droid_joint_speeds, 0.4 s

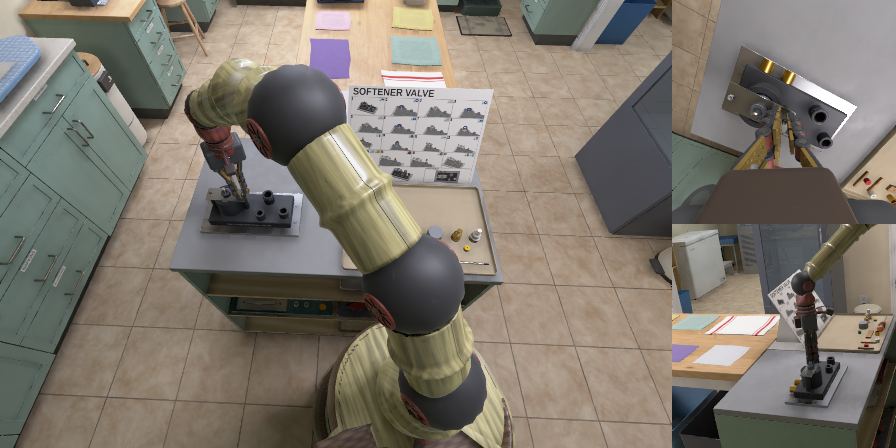R joints -22 30 22 74 0 54 14, 662 251 124, 0 0 -100, 13 -99 0, 8. Torso joints 266. Camera 44 173 861, 49 -17 -86, -32 -95 0

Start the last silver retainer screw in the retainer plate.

[0.02, -0.02, 0.02, 0.02, 0.01, -0.01, 2.08, 0.95, 0.000]
